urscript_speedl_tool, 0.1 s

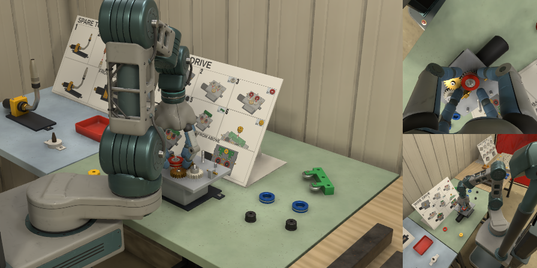R -71 692 1358, 0 100 1, 67 -1 75, 50, tips 0 -35 157, 34 0 157, 0 35 158, -36 0 157. Base. Camera 1631, 0 42 91, 100 1 0

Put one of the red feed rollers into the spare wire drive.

speedl(in_tool([0.039, 0.021, -0.085, 0.00, 0.00, -0.17]), a=5)
rq_move(171)
set_thumb([0.000, 0.000, 0.000])
set_index([0.000, 0.000, 0.000])
set_middle([0.000, 0.000, 0.000])
set_ring([0.022, 0.000, -0.004])
set_base([0.000, 0.000, 0.00])
